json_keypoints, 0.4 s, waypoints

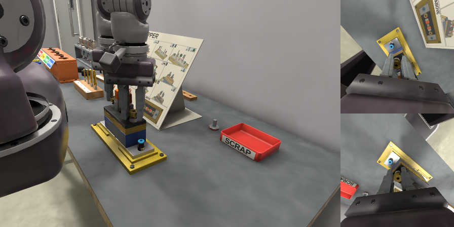R 291 -54 114, 1 1 -100, -76 65 -1, 23. L 304 67 114, 0 0 -100, 77 -64 0, 22. Base. Camera 90 -442 317, 57 71 -42, 80 -60 6
{"right": {"points": [289.3, -55.0, 234.3, 307.4, -68.3, 114.5, 274.3, -40.3, 114.2]}, "left": {"points": [304.4, 67.4, 233.8, 320.4, 53.8, 113.8, 287.9, 80.7, 113.8]}, "base": [0.0, 0.0, 0.000]}

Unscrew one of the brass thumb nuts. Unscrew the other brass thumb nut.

{"right": {"points": [299.2, -58.6, 233.8, 309.5, -55.9, 113.8, 289.1, -58.1, 113.8]}, "left": {"points": [296.1, 69.7, 234.3, 305.3, 71.2, 114.2, 285.4, 68.9, 114.3]}}
